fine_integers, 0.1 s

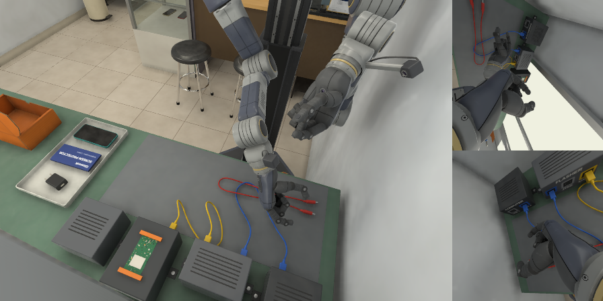R 474 183 118, -10 90 -43, 71 -24 -66, 44, tips 15 7 119, 15 88 124, 6 44 74, -10 40 66, -21 39 59. L 466 116 394, 85 -50 12, -19 -8 98, 8, tips 15 -30 124, 16 -64 125, 6 -44 74, -10 -41 66, -21 -40 59. Base. Camera 802 85 706, -59 -18 -78, -33 94 3
47357,18332,11807,-18547,-8545,-4069,4366,1532,733,11919,1544,8794,12352,628,4405,7408,-963,4011,6593,-2140,3882,5912,46597,11561,39355,13859,6422,9779,819,1461,-3047,12411,1555,-6368,12534,584,-4365,7410,-1029,-4052,6639,-2132,-3955,5907,0,0,0

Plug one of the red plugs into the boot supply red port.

46336,18820,11028,-18479,-10371,-3966,2905,1633,1862,10638,1635,7674,10753,627,4402,7415,-969,4011,6608,-2120,3883,5914,46448,11141,42347,13369,5019,10535,817,1469,-3038,12410,1542,-6333,12525,572,-4379,7421,-1033,-4053,6654,-2095,-3959,5906,-1,-1,0
